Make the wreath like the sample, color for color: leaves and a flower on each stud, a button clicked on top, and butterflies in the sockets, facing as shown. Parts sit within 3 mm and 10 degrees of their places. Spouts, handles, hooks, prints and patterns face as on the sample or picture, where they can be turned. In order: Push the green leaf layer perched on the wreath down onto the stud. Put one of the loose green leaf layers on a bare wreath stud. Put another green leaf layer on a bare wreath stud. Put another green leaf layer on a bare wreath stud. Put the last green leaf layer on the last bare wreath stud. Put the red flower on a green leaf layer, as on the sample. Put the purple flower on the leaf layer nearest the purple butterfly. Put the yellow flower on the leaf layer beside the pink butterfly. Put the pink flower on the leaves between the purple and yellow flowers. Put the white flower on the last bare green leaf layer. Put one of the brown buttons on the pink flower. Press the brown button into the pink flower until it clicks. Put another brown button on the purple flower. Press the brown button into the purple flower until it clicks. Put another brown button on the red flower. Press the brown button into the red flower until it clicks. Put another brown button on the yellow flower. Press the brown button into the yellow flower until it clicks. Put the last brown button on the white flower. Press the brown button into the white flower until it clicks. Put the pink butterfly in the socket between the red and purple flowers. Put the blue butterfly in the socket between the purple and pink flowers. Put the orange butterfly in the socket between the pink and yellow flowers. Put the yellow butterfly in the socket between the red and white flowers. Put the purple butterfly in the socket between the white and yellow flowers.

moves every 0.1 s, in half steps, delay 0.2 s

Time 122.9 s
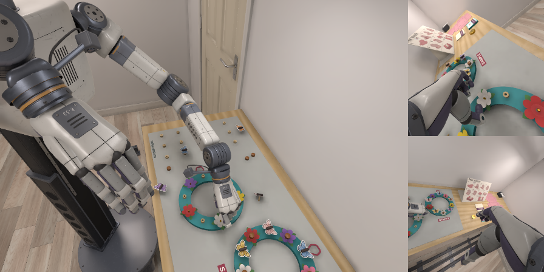C543 R464575305500600500587500450096t515488623i521606624m504606625r487607622l472604602e398553251 L513683347500600500467500595029t516484607i516422608m506457574r490460566l479461559e469618439

L500492500
L500498500
hold
hold
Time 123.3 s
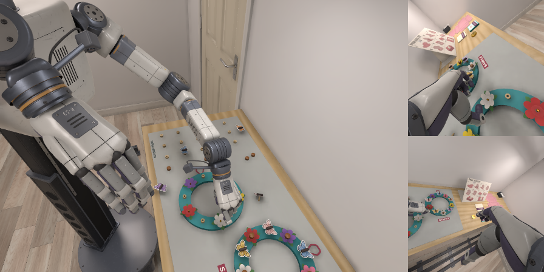C543 R464575305500600500587500450096t515488623i521606624m504606625r487607622l472604602e398553251 L513679347500600500467500595029t516484607i516422608m506457574r490460566l479461559e470616441

Lt500501501i500499502
Lt501505508i499494510
Lt502513515i498483516
Lt499522515i499478513
Lt498522509i501483507
Lt499516502
Lt499507499i501496499
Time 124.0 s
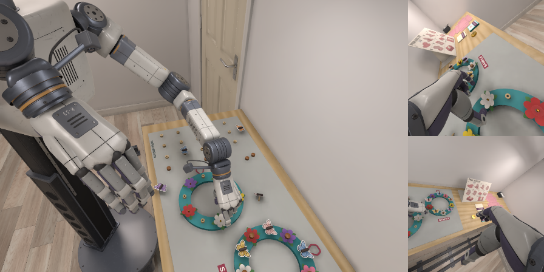C543 R464575305500600500587500450096t515488623i521606624m504606625r487607622l472604602e398553251 L513679347500600500467500595050t518496621i514405623m506457574r490460566l479461559e470616441

Lt499503499i500497499
hold
L501500509t500486501i500515501
L503500530t500483502i500518502
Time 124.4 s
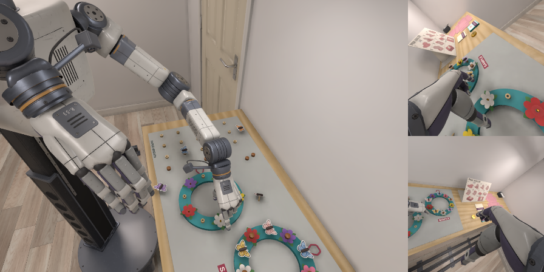C543 R464575305500600500587500450096t515488623i521606624m504606625r487607622l472604602e398553251 L513679347500600500467500595070t515511623i515396624m506457574r490460566l479461559e470616441

L506498561t500485501i500516501
L507496588t500488500i500513500
L510496606t500489500i500513500
L512496613500502500500t500487500i500512500
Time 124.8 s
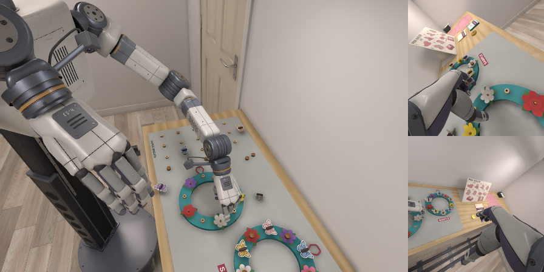C543 R464575304500600500587500450096t515488623i521606624m504606625r487607622l472604602e398553251 L514679352500600500468500595048t515497625i515411625m506457574r490460566l479461559e469616446

L511498615t500489500i500512500
L511496615t500491500i500505500
L512496613499502502500t500492500i500505500
L512496613t500500499i500503500r500500499e483466581
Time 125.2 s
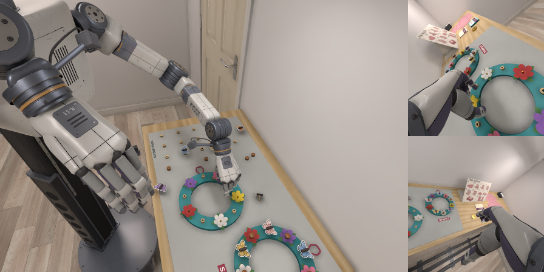C543 R464575305500600500587500450096t515488623i521606624m504606625r487607622l472604602e398553251 L516678374500600500468500595027t515483625i515426625m506457574r490460566l479461559e467614464

L511496615500502500500t500499500i500502500r500500499
L511498615500502500500t500498499i500503499
L512496613t500499500i500501500r500500501
L511496615500502500500t500498500i500503500r500499500
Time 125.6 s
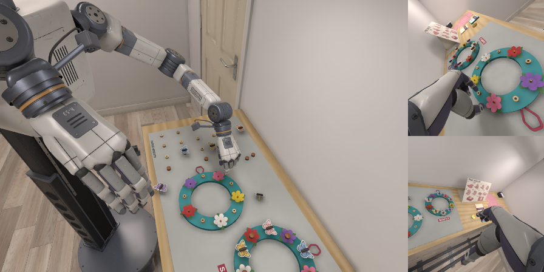C543 R464575305500600500587500450096t515488623i521606624m504606625r487607622l472604602e397553251 L518677396500600500469500595020t515479624i515431625m507457574r490460566l479461559e463608481

L512496613502502501500i500502500m500500498r500500499l500500499
L512500613i499500500m500499500r500501500l500500501
L513506611499502502500t500499500r500501500
L512522607i500498500m500500501r500500501l500500501
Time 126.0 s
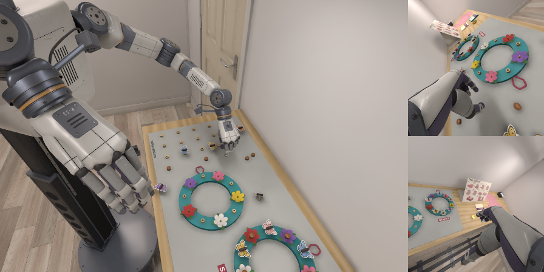C543 R464575305500600500587500450096t515488623i521606624m504606625r487607622l472604602e398553251 L520676419501600500470500596016t515477624i516433625m507457574r490459566l479461559e457602493

L510538587500502500500i500499500
L504548554
L503544524
L500528506
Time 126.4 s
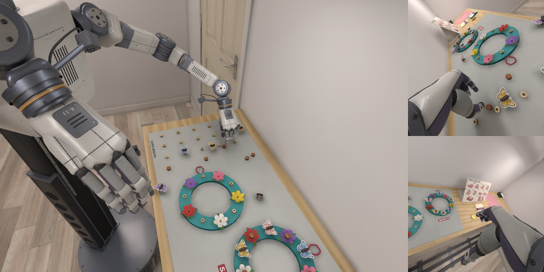C543 R464575305500600500587500450096t515488623i521606624m504606625r487607622l472604602e398553251 L522680439500600500471500596017t515476624i515432625m507456574r490460566l479461560e453600498

hold
hold
hold
L503524499
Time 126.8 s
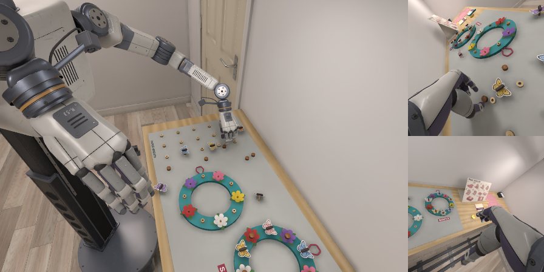C543 R464575305500600500587500450096t515488623i521606624m504606625r487607622l472604602e398553251 L523686443500600500472500596017t515476624i515431625m507457574r490460566l479461560e452603497

L503548497
L502552494e509524473
L501534496e506514481
L502516501e503504490
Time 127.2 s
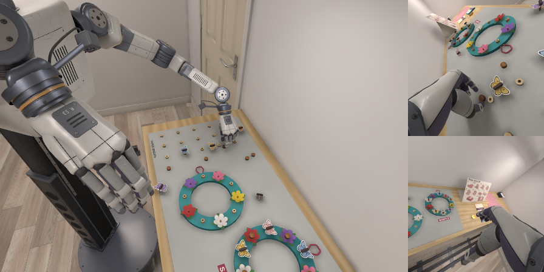C543 R464575305500600500587500450096t515488623i521606624m504606625r487607622l472604602e398553251 L523692442500600500472500596017t515476624i515431625m507457574r490460566l479461560e452605494

Le501502498
L499500502
hold
hold
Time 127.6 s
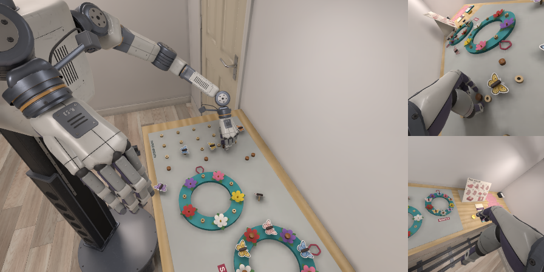C543 R464575305500600500587500450096t515488623i521606624m504606625r487607622l472604602e398553251 L523695442500600500472500596017t515476624i515431625m507457574r490460566l479461560e453607492

Lt500495500i500504500
hold
Li500504500
Lt500496500i500504500
Lt499496500i500504500
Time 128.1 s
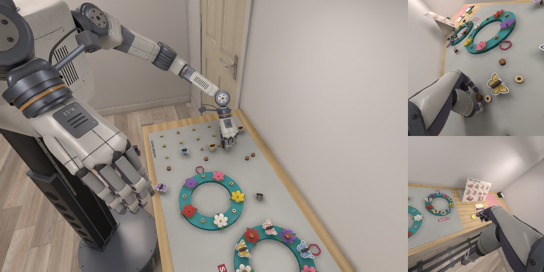C543 R464575305500600500587500450096t515488623i521606624m504606625r487607622l472604602e398553251 L523695442500600500472500596012t515473624i515434625m507457574r490460566l479461560e453607492

Li500504500
Lt500496500i501505500
Lt500498499i500502499
Lt501494498i501506498m500500499r500500498l500500498
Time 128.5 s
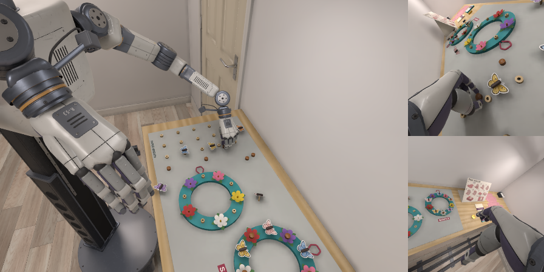C543 R464575305500600500587500450096t515488623i521606624m504606625r487607622l472604602e398553251 L523695442500600500472500596006t515469624i515438625m507457574r490460566l479461560e453607492

Lt501490497i501510497m500500497r500500497l501500497
L500490500t502489497i502510497
L500468500i502510497m500500497r500500497l501499497
L498448493i502510497m500500497r500500497
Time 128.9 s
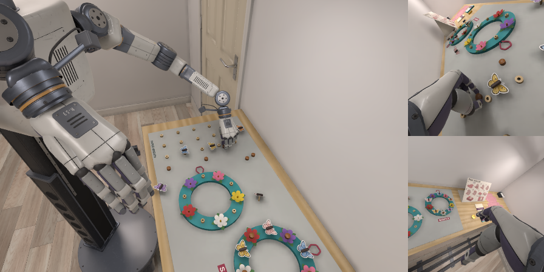C543 R464575305500600500587500450096t515488623i521606624m504606625r487607622l472604602e398553251 L523695442500600500472500596005t515468624i515439625m507457573r490460565l479461558e453607492

L496440480t501489497m500500497l500500498
L491448455m500500497r500500497l500500498
L483462427
L478476405500498500500m500500497r500499497l500499498
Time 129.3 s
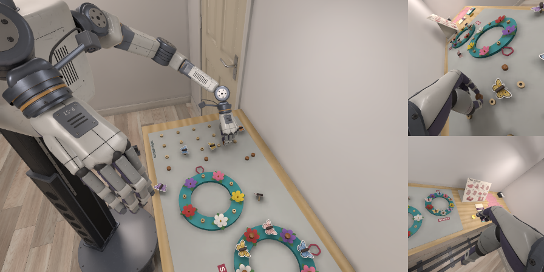C543 R464575305500600500587500450096t515488623i521606624m504606625r487607622l472604602e398553251 L523686441500600500472500596004t515468624i516440625m507456569r490460561l479460555e453603496

L479488396
L477496394m500500497r500499498l500499498
L477500396499498502500
L476504398e522522457
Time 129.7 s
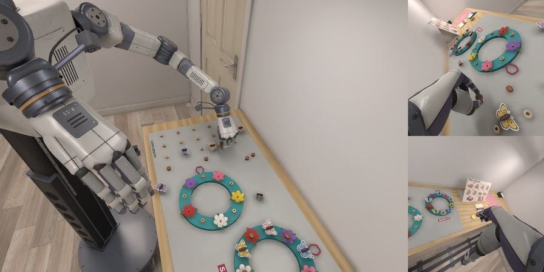C543 R464575305500600500587500450096t515488623i521606624m504606625r487607622l472604602e398553251 L519681424500600500471500596004t515467624i516439625m507456566r490459558l479459553e455602494

L477506400500498500500m500499498r499499499l500499499e522522452
L481512416
L486520439
L492522466t502489497r500499499
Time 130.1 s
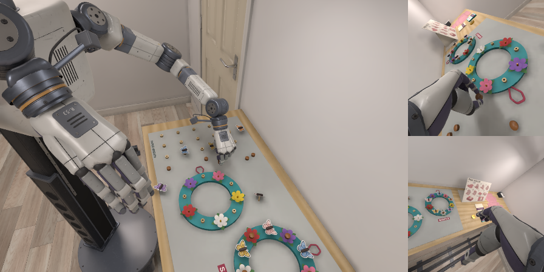C543 R464575305500600500587500450096t515488623i521606624m504606625r487607622l472604602e398553251 L515681404500600500470499595004t515467624i516439625m507456564r490459557l478459552e460607486

L496514486
hold
hold
hold
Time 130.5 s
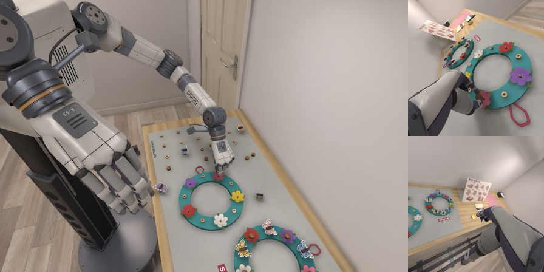C543 R464575305500600500587500450096t515488623i521606624m504606625r487607622l472604602e398553251 L513685395500600501470499595005t516467624i516439625m507455563r490458556l478458551e461611480

L502512501
L504524499
L503530499
L502526501
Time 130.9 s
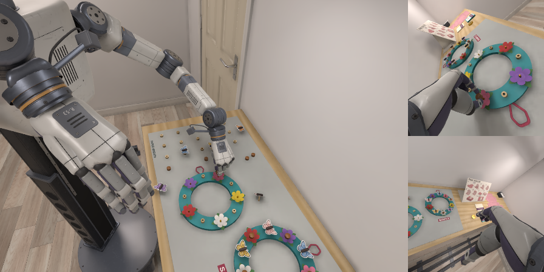C543 R464575305500600500587500450096t515488623i521606624m504606625r487607622l472604602e398553251 L513685395500600500470500595005t516467624i516439625m507455563r490458556l478458551e461611480

hold
hold
L500500500
hold
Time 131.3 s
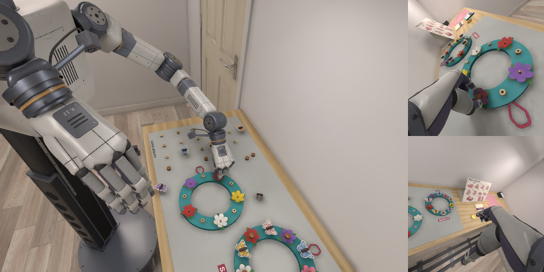C543 R464575305500600500587500450096t515488623i521606624m504606625r487607622l472604602e398553251 L513690395500600500470499595005t516467624i516439625m507455563r490458556l478458551e460613478

hold
Lt500495499i500506499
L500498500t499500500i500501500
L500496500t500502500i500498500
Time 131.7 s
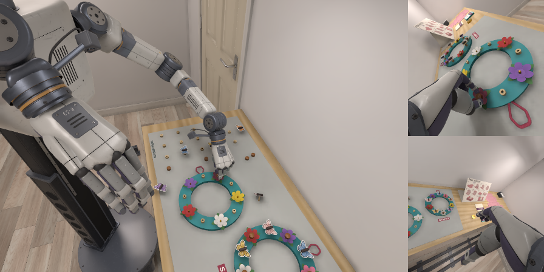C543 R464575305500600500587500450096t515488623i521606624m504606625r487607622l472604602e398553251 L513690395500600500470500595005t516467624i516439625m507455563r490458556l478458551e460613478

Lt500504500i500496500
L500496500t501504500
L500494500i500497500m500500501r500500501
L500488500t500502500m500501505r500502503l500500503
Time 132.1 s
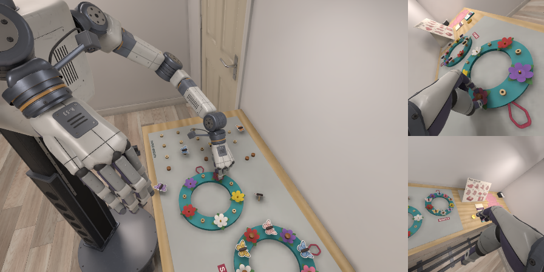C543 R464575305500600500587500450096t515488623i521606624m504606625r487607622l472604602e398553251 L513690395500600500470500595008t515469624i516437626m507455563r490458556l478458551e460613478

L503482497m500501506r500502506l501502505
L511484478t499501500i499499500m499500507r500501504l501503504
L516492463m499500503r500500503l501502504
L513502466m500500502r500500502l500500503
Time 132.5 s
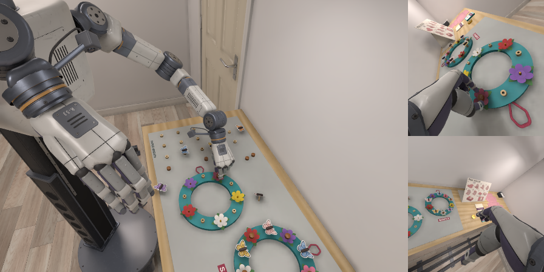C543 R464575305500600500587500450096t515488623i521606624m504606625r487607622l472604602e398553251 L513688395500600500470500595012t516472624i516434626m507456565r490459558l478458553e460612479

L507508485m500500502
L503510499r500500502l500500502
L499512502m500500502r500500502
L499512502m500500502r500500502
